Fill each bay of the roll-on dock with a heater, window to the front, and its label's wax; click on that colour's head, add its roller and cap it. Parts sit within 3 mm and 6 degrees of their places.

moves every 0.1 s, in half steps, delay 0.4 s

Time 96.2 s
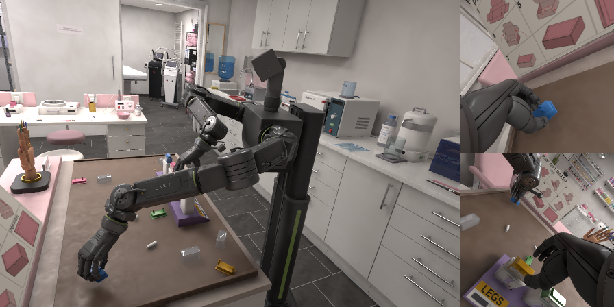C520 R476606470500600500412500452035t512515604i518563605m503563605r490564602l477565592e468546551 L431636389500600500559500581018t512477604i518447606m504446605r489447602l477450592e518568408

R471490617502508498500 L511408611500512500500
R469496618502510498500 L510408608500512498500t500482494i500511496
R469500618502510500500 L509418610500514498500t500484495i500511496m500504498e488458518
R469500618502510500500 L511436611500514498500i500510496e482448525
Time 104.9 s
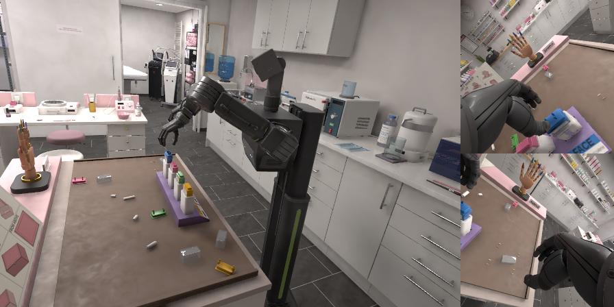C520 R443597590500600500402500480035t512515604i518563605m503563605r490564602l477565592e512569652 L443603535497600500591503542035t512485604i517437605m503437605r489437602l477435592e488536475

L509496488 B487550500
B485557499
B484561499
B484562499
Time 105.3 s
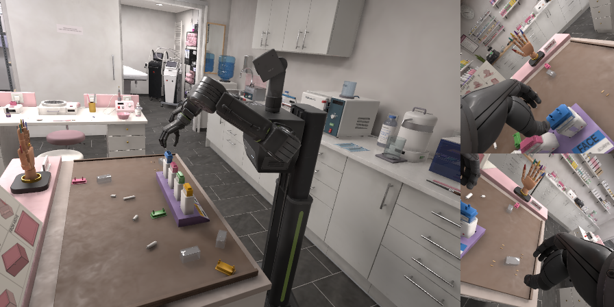C520 R447597582501600500402501480035t512515604i518563605m503563605r490564602l477565592e516569643 L447603527497600500591503542035t512485604i517437605m503437605r489437602l477435592e492536465

B484559500
B486553500
B488545500
B491534500
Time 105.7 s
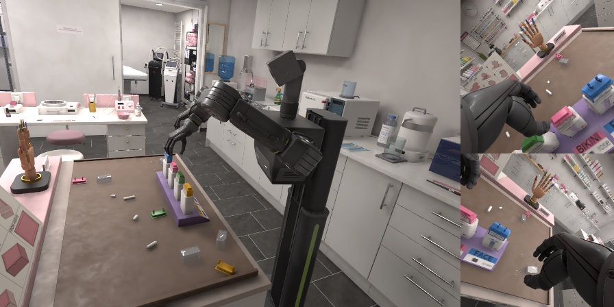C520 R459597558500600500402500480035t512515604i518563605m503563605r490564602l477565592e528569620 L459603503497600500591503542035t512485604i517437605m503437605r489437602l477435592e503536443

B494520500
hold
hold
hold
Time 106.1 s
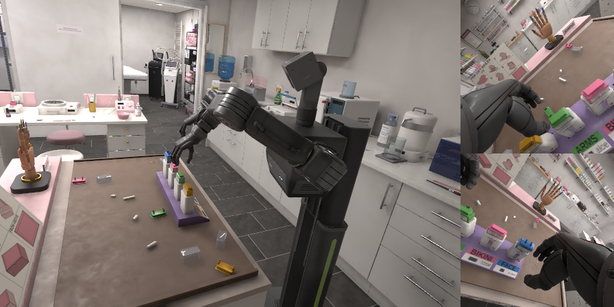C520 R467597541500600500402500480035t512515604i518563605m503563605r490564602l477565592e536569605 L468603485497600500591503542035t512485604i517437605m503437605r489437602l477435592e511536428

hold
hold
hold
hold
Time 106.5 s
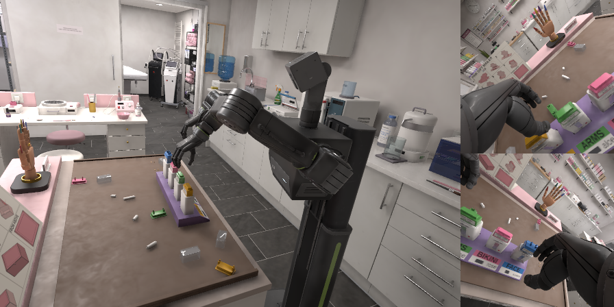C520 R468597539500600500402500481035t512515604i518563605m503563605r490564602l477565592e538569600 L469603484497600500591503542035t512485604i517437605m503437605r489437602l477435592e513536423

hold
R500500492500504500500 L500500492500504500500
R497498475500510500500 L497498475500512500500
R491498445500522500500 L491498445500524500500e514480444
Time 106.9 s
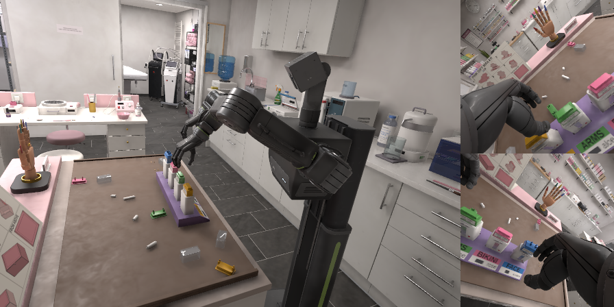C520 R468597538500600500402500480035t512515604i518563605m503563605r490564602l477565592e538569600 L469603483497600500591503542035t512485604i517437605m503437605r489437602l477435592e513536423

R484498421500534500500t500497500i500503500m500503500r500503500l500503500 L486500419500536498500t500498500i500502500m500502500r500502500l500502500e523476419
R479498404500544500500t500494500i500506500m500506500r500506500l500506500 L481506404500544498500t500496500i500501500m500501500
R477498397500548502500 L481518398500548498500t501489498i500505499m500503499
R475498395500548502500e401384389 L481540396500548500500t500498500i500500501m500501500
